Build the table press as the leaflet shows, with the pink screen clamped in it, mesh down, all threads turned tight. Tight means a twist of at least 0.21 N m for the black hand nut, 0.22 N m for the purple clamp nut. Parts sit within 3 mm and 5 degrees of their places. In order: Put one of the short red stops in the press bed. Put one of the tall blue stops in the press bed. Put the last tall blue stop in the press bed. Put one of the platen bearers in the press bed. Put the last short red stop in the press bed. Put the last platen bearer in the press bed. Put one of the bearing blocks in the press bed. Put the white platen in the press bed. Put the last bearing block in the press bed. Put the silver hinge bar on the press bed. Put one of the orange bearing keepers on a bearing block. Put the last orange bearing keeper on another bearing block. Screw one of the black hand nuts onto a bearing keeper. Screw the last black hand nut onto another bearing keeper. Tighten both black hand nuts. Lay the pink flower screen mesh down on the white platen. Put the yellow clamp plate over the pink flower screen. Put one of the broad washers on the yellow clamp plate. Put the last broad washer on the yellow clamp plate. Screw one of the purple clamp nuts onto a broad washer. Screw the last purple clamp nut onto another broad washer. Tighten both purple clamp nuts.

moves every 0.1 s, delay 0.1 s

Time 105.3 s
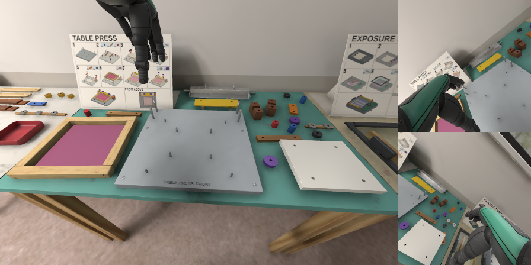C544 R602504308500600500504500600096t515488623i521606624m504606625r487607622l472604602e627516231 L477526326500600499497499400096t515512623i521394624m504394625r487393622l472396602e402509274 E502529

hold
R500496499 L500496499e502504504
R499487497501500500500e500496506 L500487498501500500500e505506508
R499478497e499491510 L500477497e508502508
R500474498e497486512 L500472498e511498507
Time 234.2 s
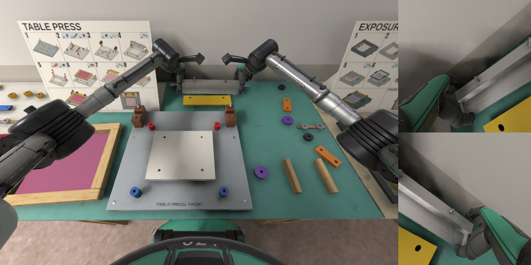C555 R546605384501600499503501600062t515517624i524594625m506594625r490541567l478539559e588561286 L480605386500600499497499400060t515484624i524409625m506409626r490460566l479461559e430560292 E500546

Rt500509500 Lt500491500
Rt500508500 Lt500491500
Rt500508500 Lt500491500
Rt500500499i500497500m500497500 Lt500500499i499503500m500503500
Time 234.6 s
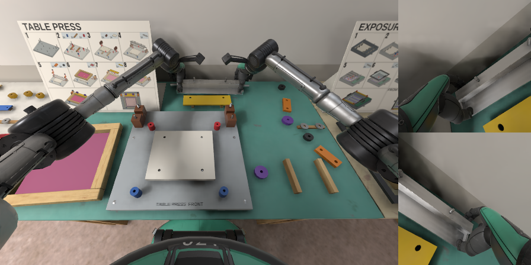C555 R546605384501600499503501600053t515527624i524595625m506594625r490541567l478539559e588561286 L480605386500600499497499400050t515473625i524408625m506408625r490460566l479461559e430560292 E500546

Rt501509497i500490501m500490500r500500497l501500498 Lt501491496i499510500m500509499r500500498l500500499
Rt500501500i500495500m500495500r500500499l501500500 Lt502480492i499517500m500516498r500500497l500500497
Rt500498501i500493500m500492500 Lt503472489i499518499m500518497
Rt500496501i500503499m500501500 Lt502480492i499514499m500513498r500500497l501499497
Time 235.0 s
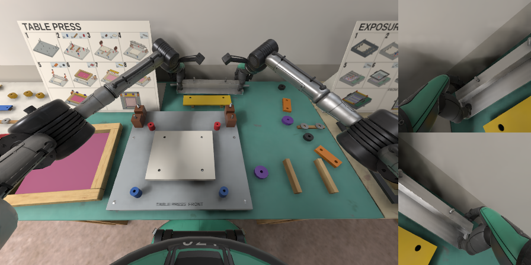C555 R546605384501600499503501600041t515532623i524588626m506588625r490540565l479539558e588561286 L480605386500600499498499400026t516460620i523419626m506418624r490460564l479460557e430560292 E500546

Rt500500501i500503500m500501500l500500501 Lt502481493i499515498m500513498r500500497l501499498
Rt500501500m500501500 Lt502481492i499516497m500513497l501499498
Lm500514497r500500497l500500498
Rt500501499i500498500m500498500 Lt503479490i499517497m500515496l500500498
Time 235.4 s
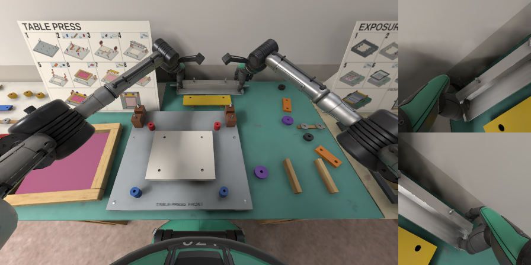C555 R546605384501600499503501600044t515530624i524591626m506588625r490541566l479539560e588561286 L480605386500600499498499400023t516458621i523420625m506420625r490460560l479459554e430560292 E500546

Rt501513496i499492500m500492499r500500498l500500498 Lr500499497l500500498
Rt500499500i500499500m500498500r501500500l501500500 Ll500499498
Rt500498501i500496500m500501500
Rt499495502i501492500m500502500r500500501l500500501 Lr499499498l500499499
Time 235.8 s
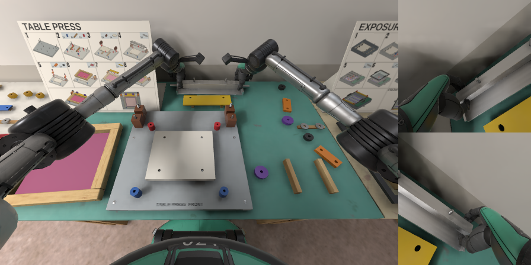C555 R546605384501600499503501600038t515533623i523587626m507586625r490540565l479539559e588561286 L480605386500600499498499400023t516458621i524420625m507420625r490459557l478459552e431560292 E500546

Ri500489500
Ri500499500m500498500
Rt501512495i499496499m500491499r500500498l500500498
Rt503524490i499491499m499485498r500500497l501500497
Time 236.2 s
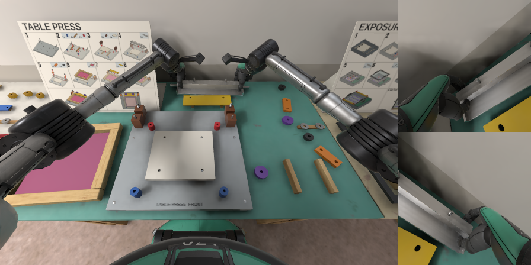C555 R546605384501600499503501600034t515534624i524582626m507584625r490540566l478539559e588561286 L480605386500600499497499400023t516458621i524420625m507420625r490458556l478458551e430560292 E500546

Rt504529487i499485498m499483497
Rt503521490i499486498r500500497l501501497
Rt503522490i499485498m500486497r500500497
Rl501501498
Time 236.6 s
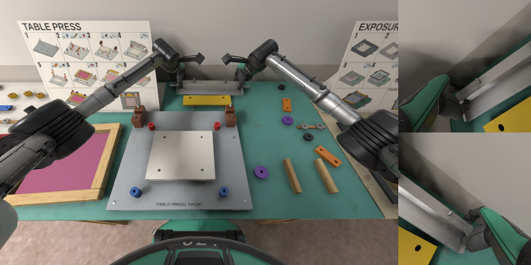C555 R546605384501600499503501600023t516541621i523579625m506579625r490540562l479540555e588561286 L480605386500600499497499400023t516458621i524420625m507420625r490458556l478458551e430560292 E500546

Ri499484498r500500497l500500498
Rt503523489l500500498
L500500500
R500500500r500501498l500501498
hold
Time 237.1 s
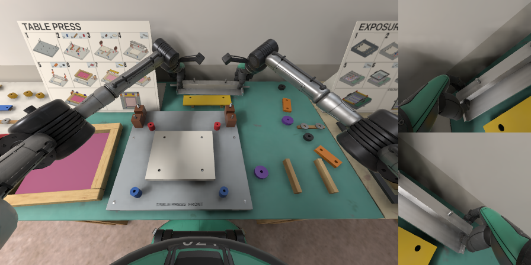C555 R546605384501600499503501600023t516541622i524579626m506579625r490541558l478541552e588561286 L480605386500600499497499400023t516458621i524421625m507420625r490458556l478458551e431560292 E500546

hold
Ri499485497r500501499l500501499
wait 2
Rr499501499
R500500501
hold
Lt504478489r500499500l500500499
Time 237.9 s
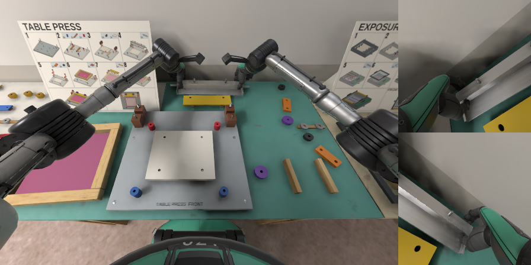C555 R546605384501600499503501600023t516541622i524579625m506579625r490542556l478542551e588561287 L480605386500600499497499400023t516458621i524421625m507420625r490458556l478458551e431560292 E500546

hold
hold
hold
L500500501
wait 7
R500492501 L500492500
R500478501 L500478500
R500462500 L500463501t504476488i499515498m499514497
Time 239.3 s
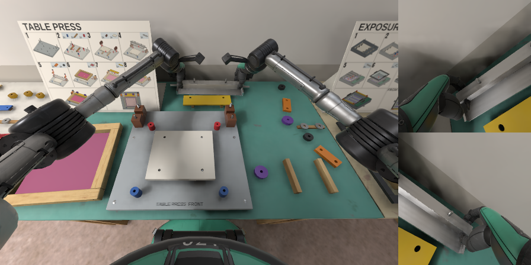C555 R546603384501600499503501600023t516541622i524579625m506579625r490542556l478542551e588559287 L480604386499600499497499400023t517459621i524421625m507421625r490457556l478458551e430559292 E500546

R500451498 L500452499
R500448498 L500448498
R500449499 L500448498
R500451499 L500450499
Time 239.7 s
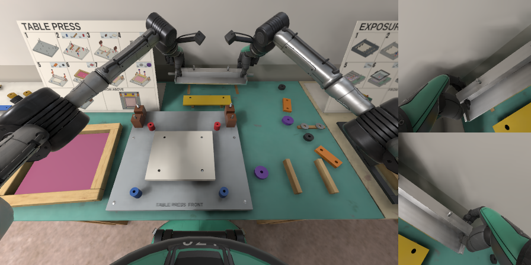C555 R546585384500600499503501600023t516541622i524579625m507578625r490542556l478542551e589553289 L480585386500600499497499400023t517459621i524421626m507421625r490457556l478458551e430552295 E500546

R500451499e499478507 L500451500e502476507
R500451499e498477507 L500451499e503474506
R500450498e495477507 L500450498
R499452493e497479505 L498451492
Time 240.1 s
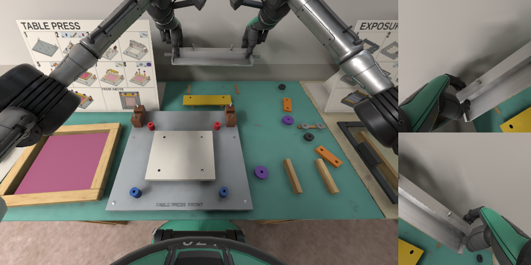C555 R546565384500600499503501600023t516541622i524578625m507578625r490542556l478542551e587543292 L480565386500600499497499400023t517459621i524421626m507421625r490457556l478458551e431542297 E500546

R497455483e503484500 L497456483
R495466470e510492496 L495466470501499501500
R493479458e518501490 L492479457
R492492450e522508487 L491492448
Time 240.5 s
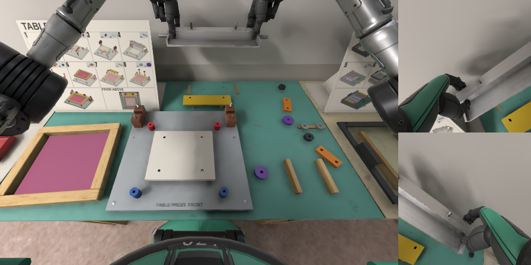C555 R545549376500600500503500600023t516541622i524578625m507578625r490542556l478542551e591540291 L479550378499600500498500400023t517459621i524421626m507421625r490457556l478458551e425539295 E500546

R491497447e521510486 L490497447
R491499447e519509486 L490499447499499500500
R492499448e517507487 L490499447
R492499448e515506488 L490499446
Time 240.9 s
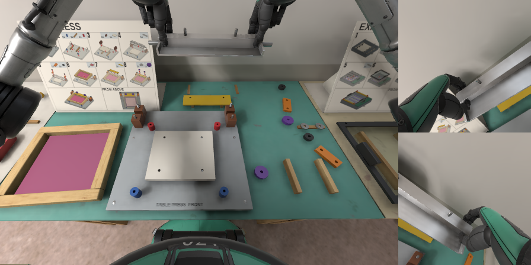C555 R541548355500600500503500600023t516540622i524578625m507578625r490542556l478542551e600544285 L475549356499600501498501400023t517459621i524421626m507421625r490457556l478458551e412544290 E500546

R491499447499499500500e516499488 L490499446e471497483
R490499448e519486487 L488499447e465484480
R488499448e519477487 L487500447e463478477
R483499456e510474494 L481499454498499500500e468484475
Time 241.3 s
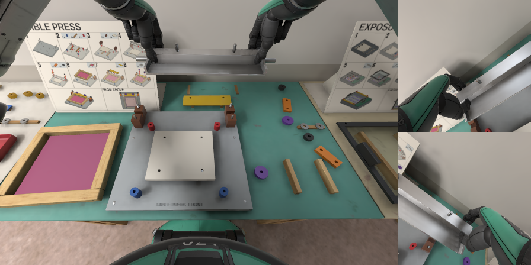C555 R537548334501600501502499600023t516540622i524578625m507578625r490542556l478542551e607539280 L471549335499600501498501400023t517459621i524421626m507421625r490457556l478458551e399540281 E500546

R475499470499499500500e498475504 L473499468498498500500e471493473
R471501494t502524488e488478512 L470501492499498500500t504475486i498515497e477499476
R473503522498499500500e481486517 L472503520499498500500
R479510536e481498516 L478511533
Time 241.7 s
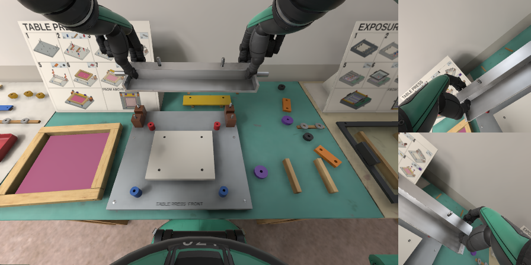C555 R527549326501600500500500600023t516540622i524578625m507578625r490542556l478542551e603531284 L461549326499600500500500400023t517459621i524421626m507421625r490457556l478458551e390539273 E500546

R486523533e486509511 L485523531
R492534520501500501500e495515503 L491533519
R496539508e502517498 L495537508
R499540501e505518495 L498540501501499500500
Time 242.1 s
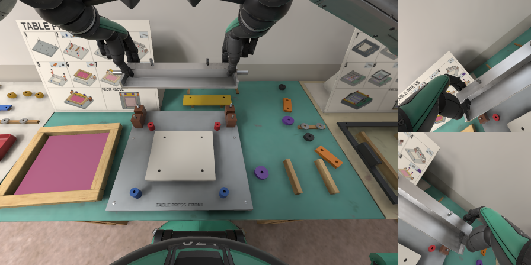C555 R521559337501600499499501600023t516541622i524578625m507578625r490542556l478542551e599536286 L456560336499600498501498400023t517459621i524421625m507421625r490457556l478458551e388543268 E500546

R500542499e505519494 L500542499e496518489
R501533500e504514495 L500532499
R501517500 L500516499
hold
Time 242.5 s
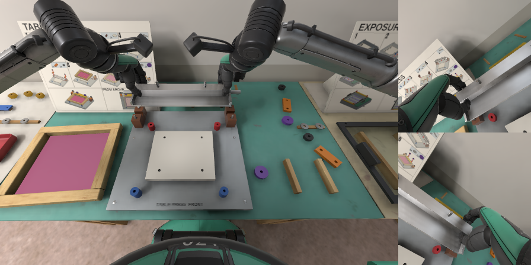C555 R521574337500600499500501600023t516540622i524578625m507578625r490542556l478542551e601541285 L455575336499600499501499400023t517459621i524421625m507421625r490457556l478458551e387548265 E500546

R500498498500500500500
hold
R500508499 L499507499
R501523500 L500523500
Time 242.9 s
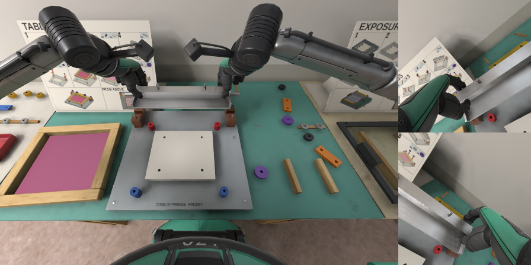C555 R521575337500600499499501600023t516540622i524578625m507578625r490542556l478542551e601542285 L455576337499600499501499400023t517459621i524421625m507421625r490457556l478458551e387548265 E500546

R501532500 L500532500
R501529499 L500529499
R500519499 L500518499
R500507499 L500507499
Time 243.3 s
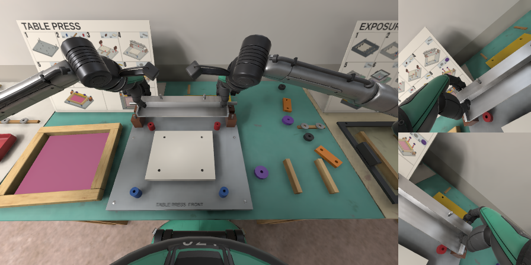C555 R521587337501600499499501600023t516540622i524578625m507578625r490542556l478542551e601547283 L455588336499600499501499400023t517459621i524421625m507421625r490457556l478458551e387552263 E500546

R500500499 L500500499
hold
hold
hold
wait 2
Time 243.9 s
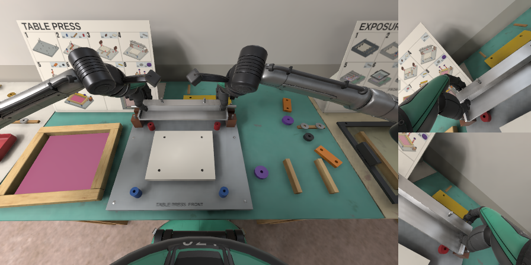C555 R521588337501600499500501600023t516540622i524578625m507578625r490542556l478542551e601547283 L455589336499600499501499400023t517459621i524421625m507421625r490457556l478458551e386552263 E500546

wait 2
L500497499
R500497498
hold
L500497499
hold
L500498498
R501499495 L500500494500499499500t504474486i498515498m499514496
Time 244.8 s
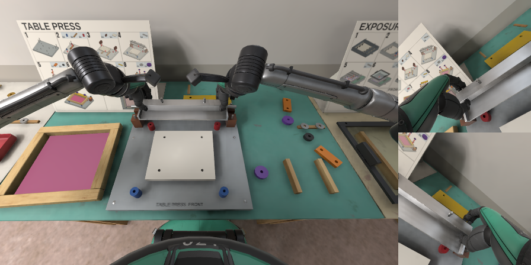C555 R521588337501600499500501600023t516540622i524578625m507578625r490542556l478542551e601547283 L455589336499600499501499400023t517459621i524421625m507421625r490457556l478458551e386552262 E500546

R501501491499500500500t502525488i498486498 L500502490499499499500
R501503491 L500503491
R501504495 L500504495
R501505498 L500505499
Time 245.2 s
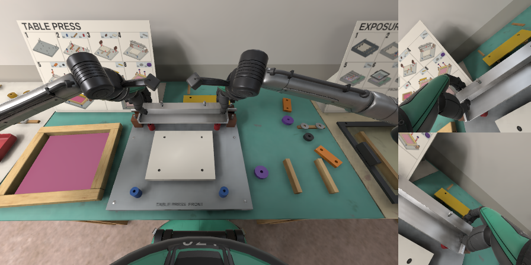C555 R521590334501600498499502600023t516541622i523579625m507579625r490542556l478542551e602548282 L456591333500600498502498400023t517458621i524421626m506421625r490457556l478458551e386552261 E500546

R500504500500500500500e501498500 L500504500
R500501500 L499502500
hold
hold
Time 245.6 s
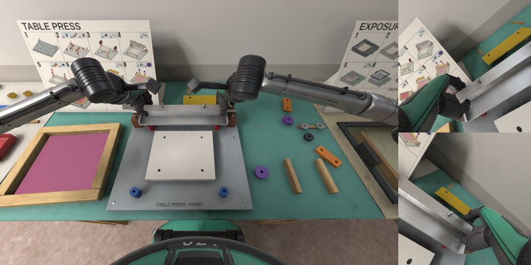C555 R521592334501600498499502600023t516541622i523579625m506579625r490542556l478542551e602548282 L456593334500600498502498400023t517458621i523421626m506421625r490457556l478458551e386553261 E500546

hold
L500498499
hold
R501498499
hold
R501499499
R501501499 L500500499
R501503499 L500503499
R501504499 L500505499
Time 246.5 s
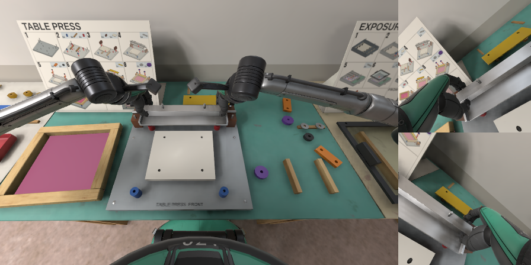C555 R521592334501600498499502600023t516541622i523579625m506579625r490542556l478542551e602548282 L456593333500600498502498400023t517458621i523421626m506421625r490457556l478458551e386553260 E500546

R500504499 L500504499
R500502499
L499500499
hold
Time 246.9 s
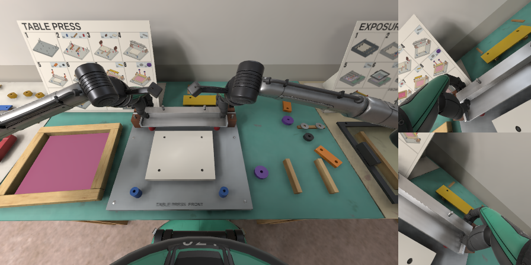C555 R521594334501600498499502600023t515541622i523579625m506579625r490542556l478542551e602549282 L456595334500600498502498400022t517458621i523420626m506420625r490457556l478458551e386554260 E500546

hold
R500501499t501513494i499492499m500493498 L499501499t502486493i499508499m499508498
Rt500499500i500499500m500499500 Lt500501500i500501500m500501500
Ri500501500m500501500 Li500499500m500499500
Rt500498500i500501500m500501500 L500501500t500502500i500499500m500499500
Rt500498500i500502500m500502500 Lt500502500i500498500m500498500
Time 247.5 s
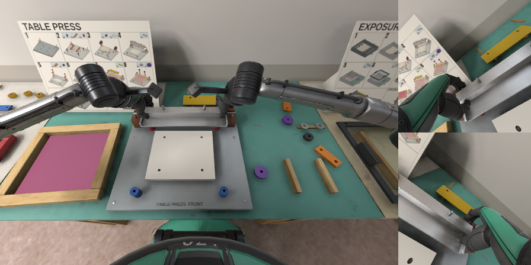C555 R521594334501600498499502600026t515539622i523581626m507581625r490542556l478542551e602549282 L455595334500600499502499400026t517460621i524419626m506419625r490457556l478458551e386554260 E500546

Rt500498500i500503500m500502500 Lt500502500i500497500m500498500
Rt500484502i500509500m500509500r500500503l501498502 Lt499517502i500492500m500492500r500501502l500501503
Rt500473502i500513500m500513500r500499504l500499503 Lt499525503i500491500m500491500r500502506
Rt500471502i500513500m500514500r501497504l501498506 Lt499524503i500495500m500494500r500500505l501502506
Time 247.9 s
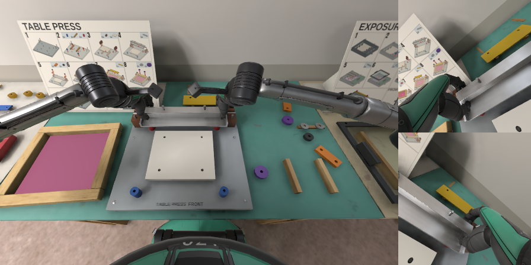C555 R521595334501600498499502600041t515531623i523587626m507586625r490542558l478541552e602549282 L456596334500600498502498400040t516469623i524413626m506414625r490458557l478459552e386554260 E500546

Rt500479500i500507499m500507500r500499505l500499504 Lt499515501i500500499m500499500r500501503l501501503
Ri500501500m500501500 Li500503500m500503500r500500502
Ri500497500m500497500r500500504l500500502 Lt500504500i500504500m500504500r500500502l500500502
Ri500496500m500496500r500500502 Li500504500m500505500r500500502
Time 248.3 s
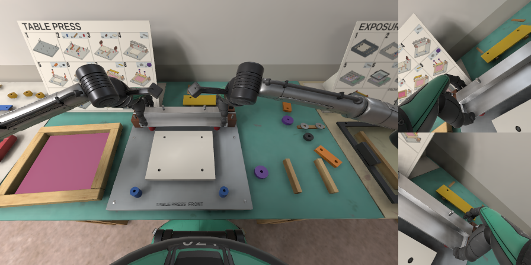C555 R521595334501600498499502600075t515506624i523596625m507596625r490541563l478540557e602549282 L456595334500600498502498400062t515488624i524412625m506411625r490459562l478460556e386554260 E500546

Ri500495500m500496500r500500502 Li500504500m500504500r500500502
Ri500496500m500496500r500500502l501500501 Lr500500502l500500502
Rm500497500 Lr500500502
R502492501l500500501 L498491500500501500500l501500501
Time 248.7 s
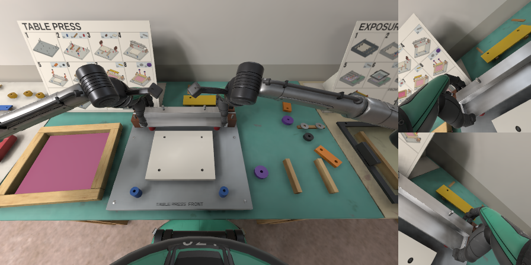C555 R521595334501600498499502600071t515505624i523591625m507591625r490540566l479540558e602549282 L456595334500600498502498400059t515490625i524416626m506416625r490459565l478460558e386554260 E500546

R504478501l500499501 L496475500500504500500r500501501
R516473506500502500500 L490467499500511500500l501501501
R535482512500504500500 L481471499500520500500
R550494518500506500500 L474480499500527500500
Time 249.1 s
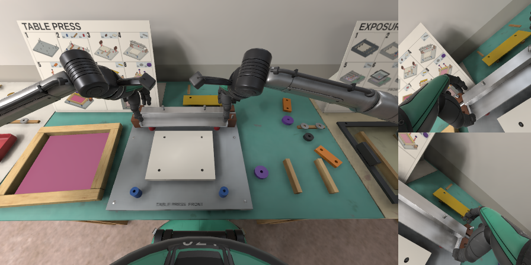C555 R526587336500600498501502600070t515505624i523590625m507590625r490540566l479539560e607546279 L453586333500600498491498400059t515490625i524416626m506416625r490460566l479461560e382548256 E500546

R557501521500507500500e527491473 L472485500500531500500
R558504522500507500500 L471488500500531500500
R558504522501507500500 L471489501500531499500
R558506521501507500500 L470489501500531499500
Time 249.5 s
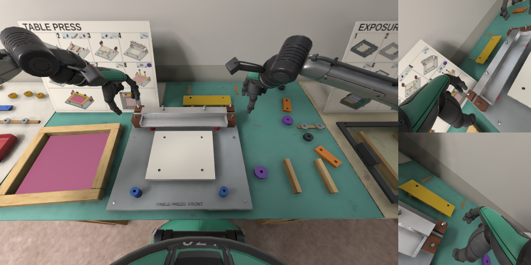C555 R549587345500600498511502599070t515505624i523590625m507590625r490540566l479539560e616543269 L441580333499600498450498414059t515490625i524416626m506416625r490460566l479461560e377541247 E500546

R558505521501507500500 L470489500500531499500
R558505521501507500500 L471489500500531500500
R558505521501507500500 L471489500500531500500
R556506521501506500500e506495491 L473490500500529500500
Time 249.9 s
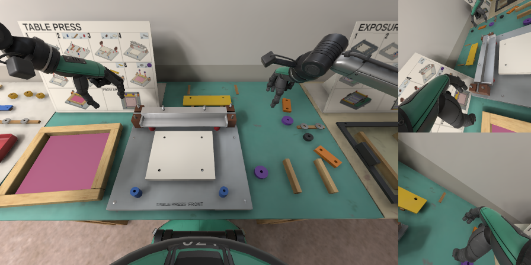C555 R574590354500600499521501598070t515505624i523590625m507590625r490540566l479539560e621542261 L429575333499600499417499444059t515490625i524416626m506416625r490460566l479461560e377540247 E500546

R551508519501506500500 L477491500500525500500e505503515
R539512514501505499500 L484494500499518500500e505502514
R521518507 L492497500499509501500e503500508
R507518502
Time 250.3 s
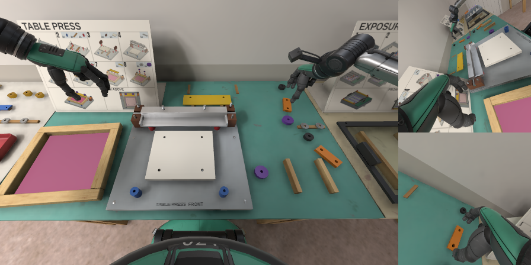C555 R593594361500600500528500596070t515505624i523590625m507590625r490540566l479539560e622541259 L420572333500600499404500472059t515490625i524416626m506416625r490460566l479461560e378541251 E500546

R501510500
L500499500500500500500
hold
R500499500
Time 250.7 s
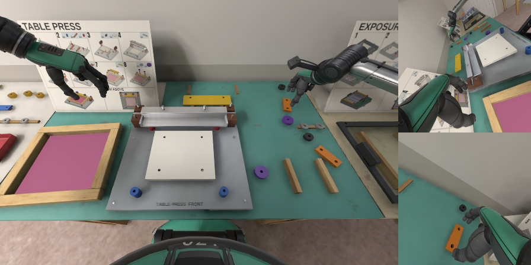C555 R594598361500600500528500596070t515505624i523590625m507590625r490540566l479539560e622542260 L420572333500600499404499473059t515490625i524416626m506416625r490460566l479461560e378541251 E500546

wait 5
L499500500
hold
hold
L500500500
hold
Rt500497500i500502500m500502500
Rt500492500i500507500m500507500
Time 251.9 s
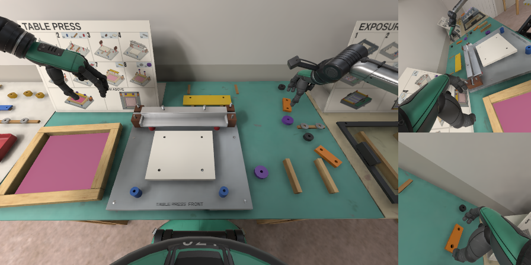C555 R594598361500600500528500596070t515505624i523590625m507590625r490540566l479539560e622542260 L420572333500600499404499473059t515490625i524416626m506416625r490460566l479461560e378541252 E500546

Rt500490500i500509500m500509500
hold
hold
hold
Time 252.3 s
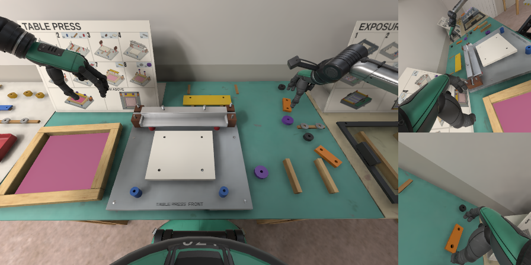C555 R594598361500600500528500596090t515494624i523599625m507599625r490540566l479539560e622542260 L420572333500600499404499473059t515490625i524416626m506416625r490460566l479461560e378541251 E500546

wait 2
R500502499
R500510499
R501520498
R501524498
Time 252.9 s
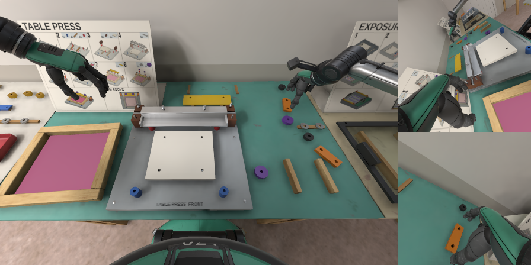C555 R594600361500600500528500596090t515494624i523599625m507599625r490540566l479539560e622543260 L420572333500600499404499473059t515490625i524416626m506416625r490460566l479461560e378541252 E500546

R501521499
R500512500
hold
hold
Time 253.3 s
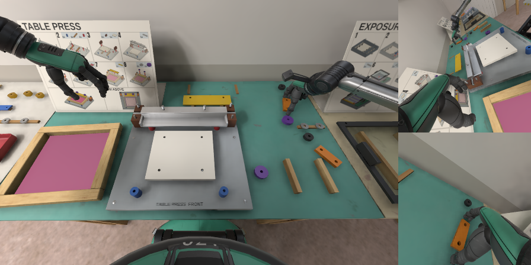C555 R594607361501600500528500596089t515494624i523599625m507599625r490540566l479539560e621545260 L420572333500600499404499473059t515490625i524416626m506416625r490460566l479461560e378541252 E500546

Rm500501500
hold
R500501500
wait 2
Rt500507500i500495500m500494500
Rt500512500i500489500m500489500
Rt500504500i500498500m500498500
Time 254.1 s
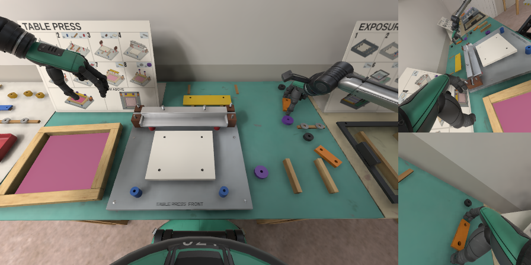C555 R594607361501600501528499596080t515500624i523594626m506595625r490540566l479539560e621545260 L420572333500600499404499473059t515490625i524416626m506416625r490460566l479461560e378541252 E500546

R499501500t500515501i500494501m500492501r500500498l500501499
Rt501529498i500487500m500485499r500500497l501500497
Rt502538495i499480500m500480498
Ri499483499r500500497l501501497
